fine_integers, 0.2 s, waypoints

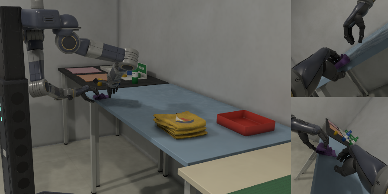R 511 105 48, 21 36 -91, 46 78 42, 20, tips 15 29 124, 21 64 125, 4 65 125, -13 65 122, -28 67 109. L 472 219 6, 76 -16 -63, -62 13 -78, 36, tips 15 -22 124, 21 -73 126, 4 -73 126, -12 -72 121, -28 -74 109. Base. Camera -599 -1622 564, 61 75 -25, 78 -63 2
51139,10490,4824,7856,28578,6326,2028,1524,2934,12439,2101,6448,12524,408,6476,12548,-1275,6491,12186,-2762,6679,10931,47163,21871,579,-15310,18922,-9028,3620,1485,-2171,12418,2097,-7284,12562,382,-7298,12562,-1241,-7204,12128,-2758,-7383,10895,0,0,0

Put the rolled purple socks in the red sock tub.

51130,10486,4834,7853,28577,6306,2039,1524,2913,12437,2121,6470,12565,409,6493,12554,-1273,6505,12110,-2776,6642,10951,46791,21974,454,-15238,18841,-9111,3368,1514,-2198,12420,2097,-6984,12462,382,-7019,12472,-1239,-7219,12126,-2752,-7403,10895,9,-1,0
